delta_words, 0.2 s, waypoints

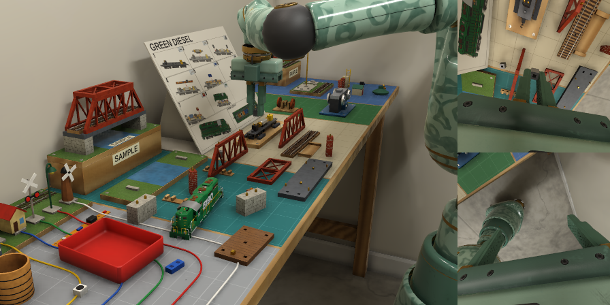R 645 128 1544, 0 100 0, 64 0 77, 110. L 66 305 1126, 1 100 1, 93 0 -36, 12. Base. Camera 421, 0 34 94, 100 0 0

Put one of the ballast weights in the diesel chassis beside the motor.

R right 0 tipaway 0 L left 3 down 11 away 53 cw 3 tipleft 1 close 12 B500500500
